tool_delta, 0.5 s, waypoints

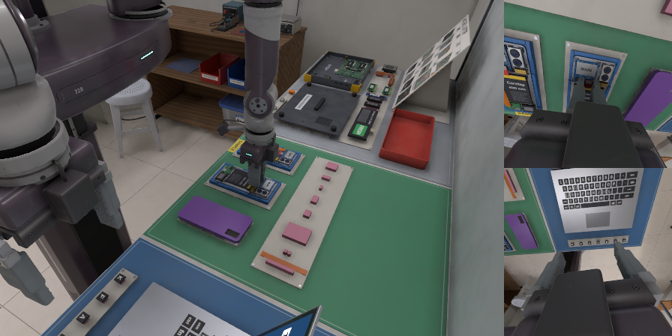R -186 296 214, 0 100 0, -37 0 -93, 94. L 25 530 607, -1 100 -1, -46 -1 -89, 16. Base. Camera 1362, 2 63 78, 100 -2 0

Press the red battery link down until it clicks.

R500500500500500500500 L500500493500500500500 B500500500
